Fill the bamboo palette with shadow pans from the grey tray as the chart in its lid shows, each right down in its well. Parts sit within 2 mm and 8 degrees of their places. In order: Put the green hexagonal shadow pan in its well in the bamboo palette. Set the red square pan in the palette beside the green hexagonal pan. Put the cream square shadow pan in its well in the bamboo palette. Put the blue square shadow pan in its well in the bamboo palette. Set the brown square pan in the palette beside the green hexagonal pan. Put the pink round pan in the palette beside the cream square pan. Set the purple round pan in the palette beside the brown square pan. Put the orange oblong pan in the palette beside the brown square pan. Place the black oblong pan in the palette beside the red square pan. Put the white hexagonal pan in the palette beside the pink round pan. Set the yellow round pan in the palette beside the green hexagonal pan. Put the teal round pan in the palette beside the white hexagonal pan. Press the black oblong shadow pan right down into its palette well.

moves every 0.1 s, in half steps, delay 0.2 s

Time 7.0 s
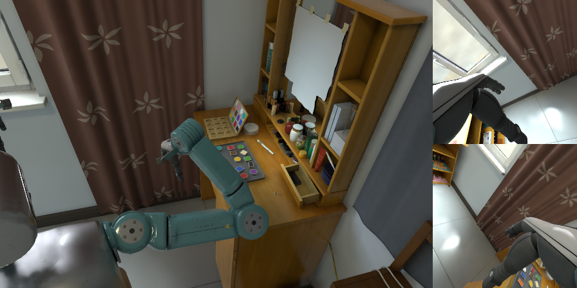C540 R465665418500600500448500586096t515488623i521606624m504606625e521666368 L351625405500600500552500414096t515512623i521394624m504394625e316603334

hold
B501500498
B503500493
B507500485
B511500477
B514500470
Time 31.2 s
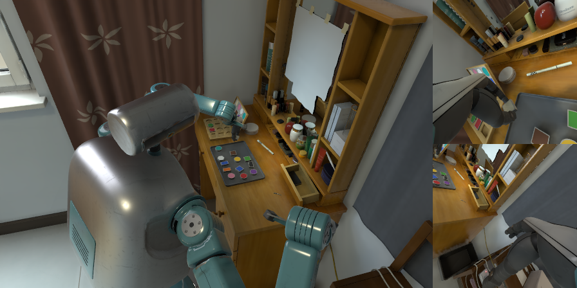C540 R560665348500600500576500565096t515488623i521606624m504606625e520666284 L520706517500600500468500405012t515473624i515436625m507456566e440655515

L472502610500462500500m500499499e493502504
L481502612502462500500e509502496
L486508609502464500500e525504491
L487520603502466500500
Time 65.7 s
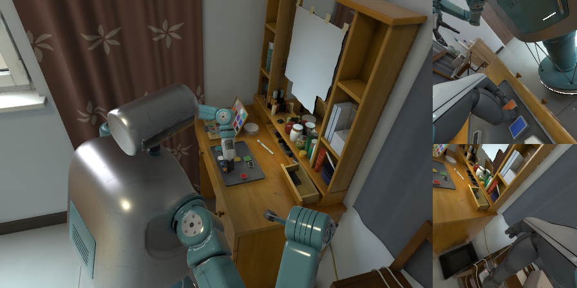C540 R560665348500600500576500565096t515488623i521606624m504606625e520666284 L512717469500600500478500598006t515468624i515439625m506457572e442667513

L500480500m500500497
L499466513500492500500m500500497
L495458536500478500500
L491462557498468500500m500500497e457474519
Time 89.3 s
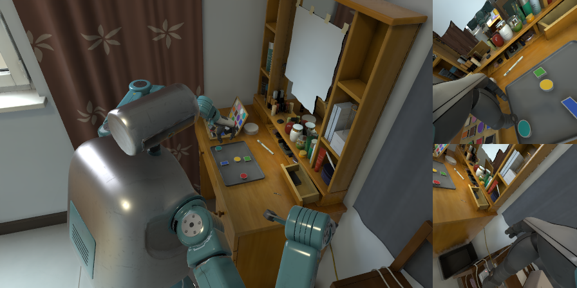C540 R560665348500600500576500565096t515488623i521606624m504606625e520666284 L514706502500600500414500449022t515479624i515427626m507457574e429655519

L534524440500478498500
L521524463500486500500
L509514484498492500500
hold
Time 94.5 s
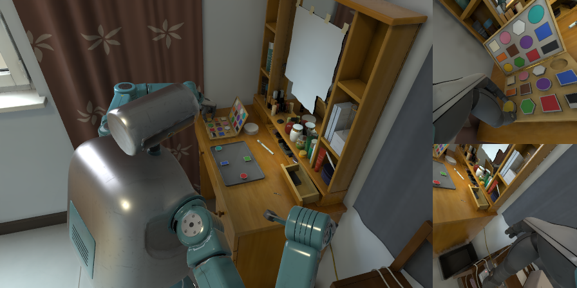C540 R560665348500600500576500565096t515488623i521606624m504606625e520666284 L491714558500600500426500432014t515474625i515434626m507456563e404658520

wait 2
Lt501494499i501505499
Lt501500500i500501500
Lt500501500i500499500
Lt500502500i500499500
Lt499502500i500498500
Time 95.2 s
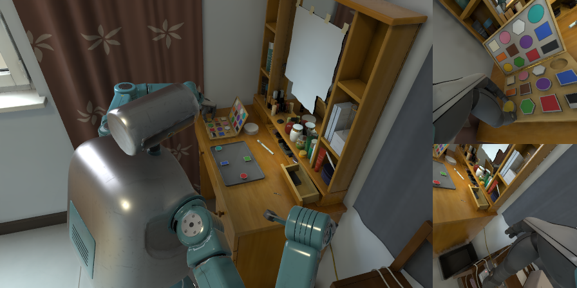C540 R560665348500600500576500565096t515488623i521606624m504606625e520666284 L491714558500600500426500432016t516475625i515433626m507456563e404658520

Lt499503500i500497500
Lt500505500i500494500m500501504
Lt500503500m500500506
Lm499500507
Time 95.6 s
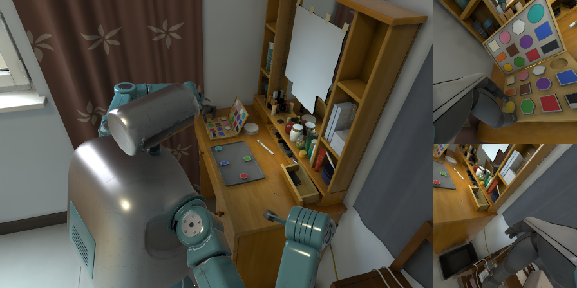C540 R560665348500600500576500565096t515488623i521606624m504606625e520666284 L491714558500600500426500432020t515478625i515430626m507456563e404658520

Lm499500506
Lm500500505
Lm500500503
L500492500m500500502
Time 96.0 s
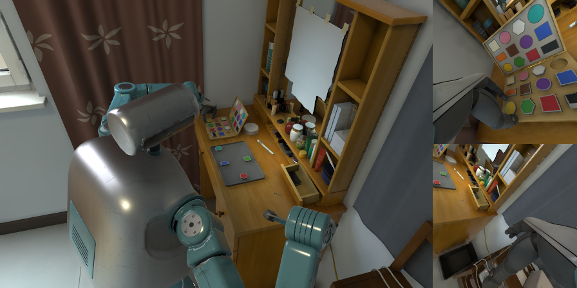C540 R560665348500600500576500565096t515488623i521606624m504606625e520666284 L491714558500600500426500432024t515480625i515426626m506456571e404658520

L502476498500502500500
L504464479500510500500
L510464451500524500500
L514476430500534500500
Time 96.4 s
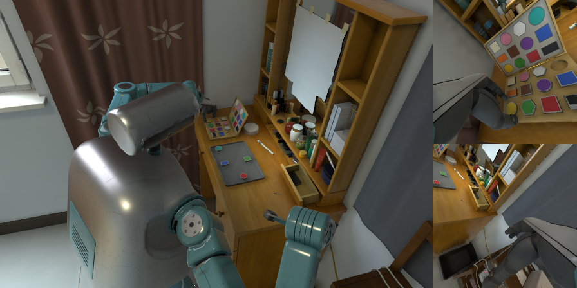C540 R560665348500600500576500565096t515488623i521606624m504606625e520666284 L491710557500600500425500433024t515480625i515426626m506457574e403657520

L518488421500540500500i500501499
L519500416500540500500
L517510417498540500500e500498500
L514516430498534500500
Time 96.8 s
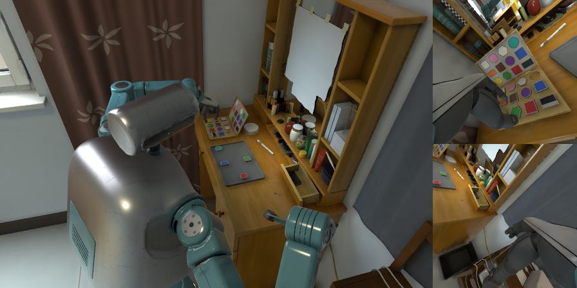C540 R560665348500600500576500565096t515488623i521606624m504606625e520666284 L494706542500600501411500454024t515480625i515427625m506457574e401656519

L511518447500526500500
L508516468500516500500
L503508487498508500500
L501502496498502500500
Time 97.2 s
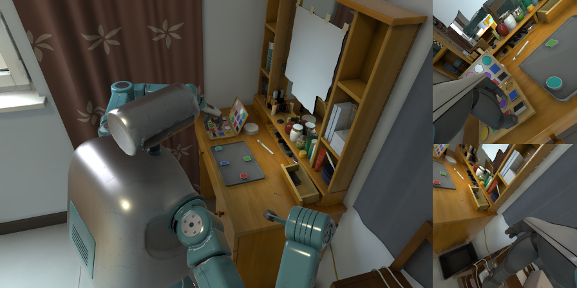C540 R560665348500600500576500565096t515488623i521606624m504606625e520666284 L497709529500600501403500475024t515480625i515427625m506457574e401657519

L500500500
hold
L500500498t500499499i500501500
L503500487t500495499i500503500
L506500472500496500500t500499500i500501500
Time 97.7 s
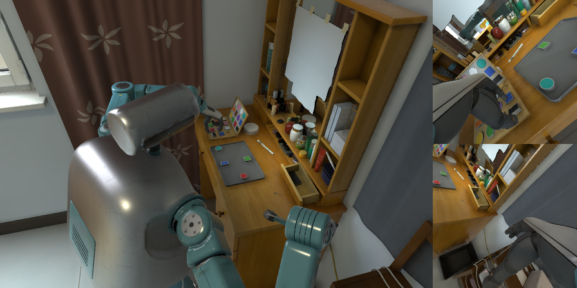C540 R560665348500600500576500565096t515488623i521606624m504606625e520666284 L497710528500600500403500477024t515480625i515427625m506457574e402657519

L511500457500484500500t500497500i500502500
L512500449500472500500t500501500i500499500
L513502446500464500500t500501500
L514502448500462500500
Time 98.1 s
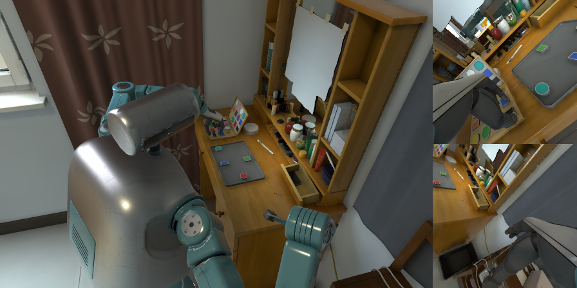C540 R560665348500600500576500565096t515488623i521606624m504606625e520666284 L499710521500600500405500469020t515477624i515429625m506457574e404657520

L514504448500462500500e546498503
L514506448500462500500
L511508455500466500500
L509508465500474500500
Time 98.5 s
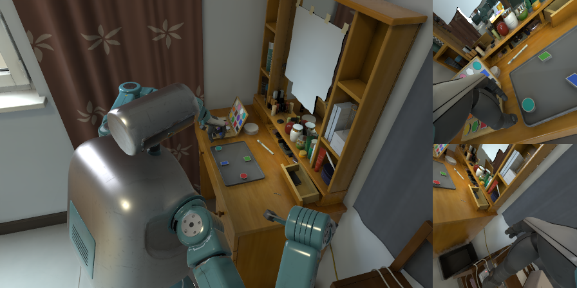C540 R560665348500600500576500565096t515488623i521606624m504606625e520666284 L502711510500600500417500445021t515478624i515428625m506456574e413657520

L504506481500486500500
hold
hold
L500500500500500500500
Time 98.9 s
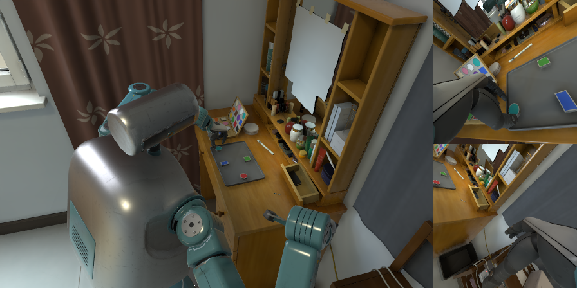C540 R560665348500600500576500565096t515488623i521606624m504606625e520666284 L503712504500600500426500433021t515478624i515428625m506456574e419659520

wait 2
L500512500
L500524500
L500524500
L500518500
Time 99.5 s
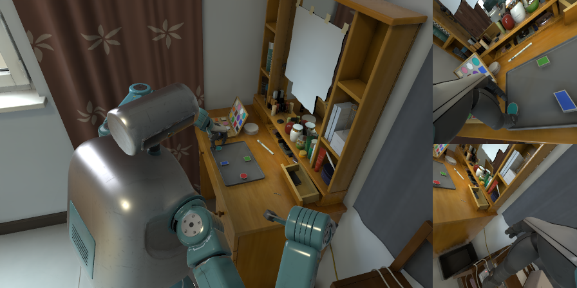C540 R560665348500600500576500565096t515488623i521606624m504606625e520666284 L503714504500600500426500432021t515478624i515428625m506456574e419660520

hold
hold
hold
Lt500495500i500504500
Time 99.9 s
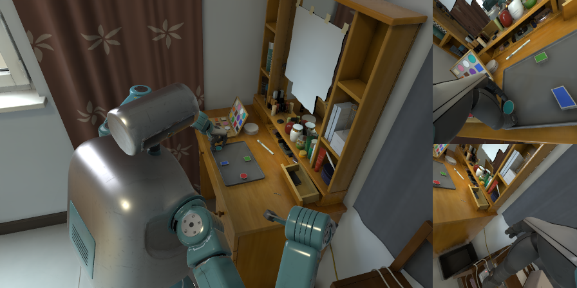C540 R560665348500600500576500565096t515488623i521606624m504606625e520666284 L503717504500600500426500433021t515478624i515428625m506456574e419661520

hold
Li500504500
Lt500496500i500504500
Lt500496500
Lt500499500i500501500
Lt500495499i500505499m500500499
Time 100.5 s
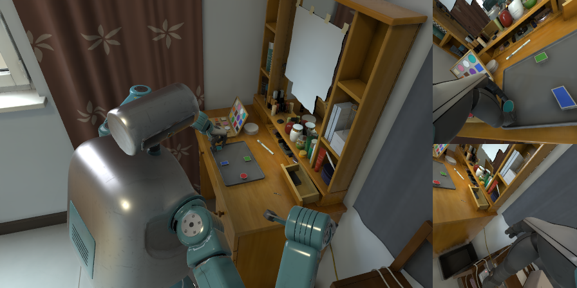C540 R560665348500600500576500565096t515488623i521606624m504606625e520666284 L503717504500600500426500433014t515473625i515431625m506457574e419661520

Lt501492498i501509498m500500497
L500496500t501491497i501510497
L500484500t501489497i501511497m500500497
L504468507500494500500m500500497
L510452520500482500500i501510498m500500497
L519452541500474500500m500500497e522472499
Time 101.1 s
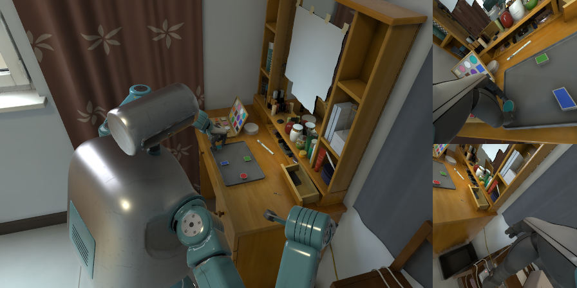C540 R560665348500600500576500565096t515488623i521606624m504606625e520666284 L503713504500600500427500431013t515473624i515433625m506456570e419660520

L526468558500468500500e528478498
L533486569500466500500m500500497e536490495
L536500574500466500500e540500494
L534512573500466500500t500490498m500500497e541506491
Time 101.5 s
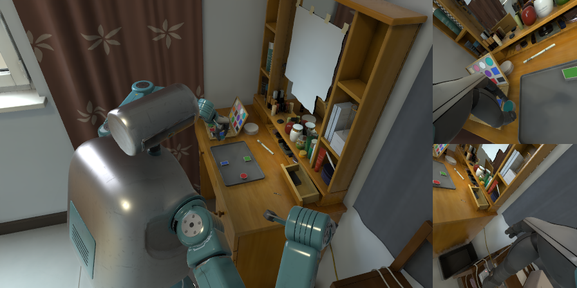C540 R560665348500600500576500565096t515488623i521606624m504606625e520666284 L509706516500600500444500417013t515472624i515433625m506456567e425656519

L531524569500466500500e543512491
L526526556502472500500e537512490
L518526537502480500500m500499499
L510518518502488500500
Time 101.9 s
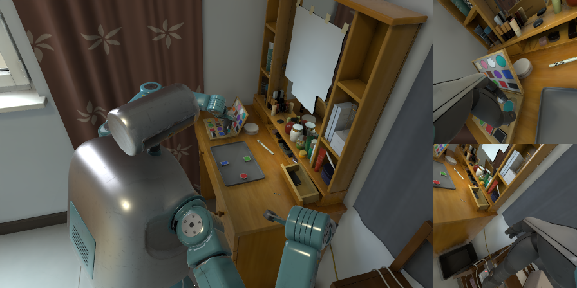C540 R560665348500600500576500565096t515488623i521606624m504606625e520666284 L515710530499600499465499406013t515472624i515433625m506456564e434658517

hold
L500502502
hold
hold
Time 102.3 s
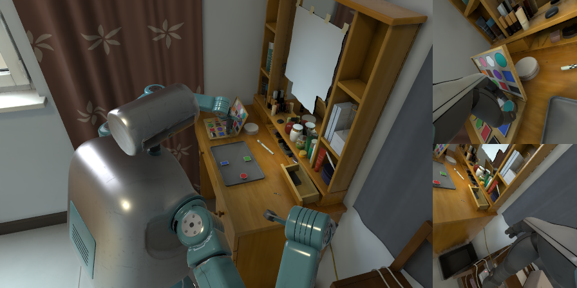C540 R560665348500600500576500565096t515488623i521606624m504606625e520666284 L516712532500600500470500405013t515472624i515433625m506455563e436659517

L500506500t501492498i501508498
L502510498t500497500i500503500
Lt500501500i500499500
Lt500501500i500499500
L500500500t500502500i500498500
